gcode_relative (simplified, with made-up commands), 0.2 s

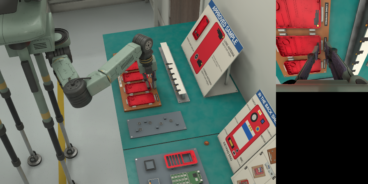R 640 -160 38, 12 0 -99, 99 0 12, 19. Base. Camera 423 -1399 1203, 9 71 -70, 98 -17 -5

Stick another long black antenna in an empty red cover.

G91 G1 X0.3 Y0.2 Z-4.8
